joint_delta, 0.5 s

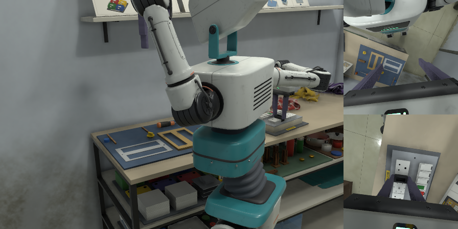R joints 103 134 -97 91 -99 92 -111, 62 -696 71, 0 0 -100, 93 -37 0, 46. L joints 162 9 -113 71 -21 109 -121, 303 36 517, 0 0 -100, 0 100 0, 128. Torso joints 395. Base. Camera -382 995 634, 53 -79 -31, -84 -54 -4

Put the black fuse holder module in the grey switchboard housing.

R502500488498498490499490 L500499500499500500500500 B500500500
